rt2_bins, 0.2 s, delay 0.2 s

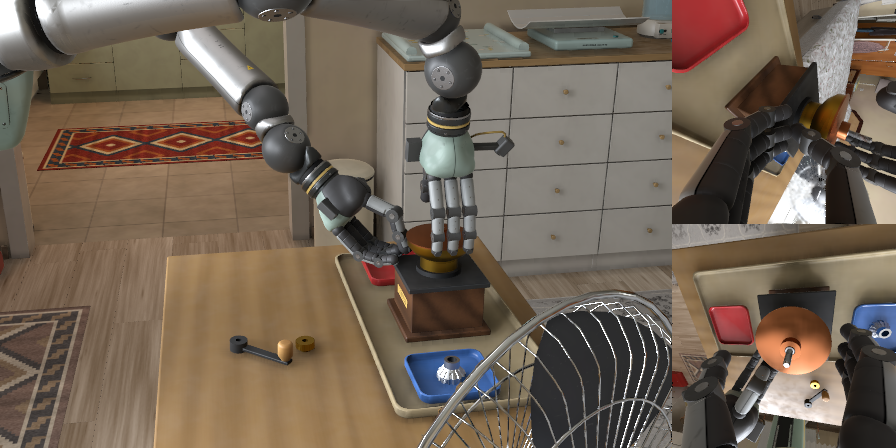R 662 -327 170, 5 17 -98, -27 -95 -18, 126, tips 0 -73 145, 23 71 147, 0 71 147, -23 71 147. L 622 -269 101, 50 -62 -61, 38 -48 80, 0, tips 0 16 144, 23 -1 145, 0 2 140, -23 -1 145. Base. Camera -12 -1372 663, 40 83 -38, 90 -44 -1

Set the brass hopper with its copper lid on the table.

0 128 128 116 128 128 128 1 128 128 128 128 128 128 128 128 128 128 128 128 128 128 128 128 128 128 243 128 128 128 128 128 128 128 128 128 128 128 128 128 128 128
